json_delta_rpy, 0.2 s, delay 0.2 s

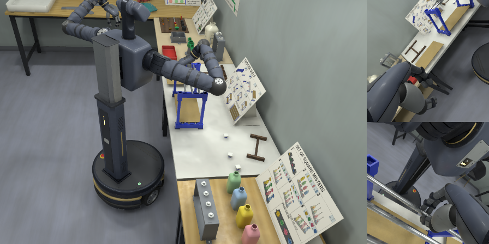R 255 -244 265, -1 -1 -100, -71 70 0, 7, tips 15 34 124, 24 57 126, 6 56 126, -10 41 61, -21 40 55. L 329 469 339, 0 0 -100, -42 91 -1, 28, tips 15 -26 124, 23 -68 125, 7 -68 126, -10 -40 66, -21 -39 60. Base. Camera -1030 -1206 1222, 63 45 -63, 63 -77 8

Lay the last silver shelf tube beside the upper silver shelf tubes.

{"right": {"position": {"x": 0.0, "y": 0.0, "z": -0.7}, "grip": 0.00}}
